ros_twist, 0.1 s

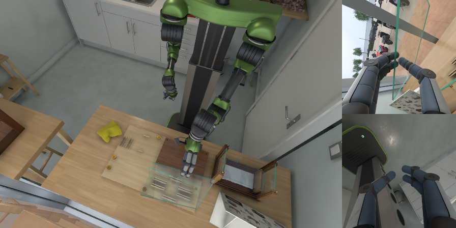R 93 -213 891, -31 -30 -90, -28 -88 39, 13, tips 0 -16 146, 12 14 147, -12 15 146. L 753 85 1288, 92 5 -39, -36 -29 -89, 0, tips 0 7 144, 12 -8 147, -12 -8 147. Base. Camera 982 57 2038, -53 -14 -83, -34 94 6

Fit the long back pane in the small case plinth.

right_twist: {linear: {x: 0.000, y: 0.000, z: 0.000}, angular: {x: 0.00, y: 0.00, z: 0.00}}
right_gripper: {position: 0.013}
right_thumb: {thumb_x: 0.000, thumb_y: 0.000, thumb_z: 0.000}
right_index: {index_x: 0.000, index_y: 0.000, index_z: 0.000}
right_middle: {middle_x: 0.000, middle_y: 0.000, middle_z: 0.000}
left_twist: {linear: {x: -0.029, y: 0.155, z: 0.037}, angular: {x: -0.54, y: -0.01, z: 1.03}}
left_gripper: {position: 0.000}
left_thumb: {thumb_x: 0.000, thumb_y: 0.000, thumb_z: 0.000}
left_index: {index_x: 0.000, index_y: 0.008, index_z: -0.011}
left_middle: {middle_x: 0.000, middle_y: 0.014, middle_z: -0.005}
cmd_vel: {linear: {x: 0.000, y: 0.000}, angular: {z: 0.00}}
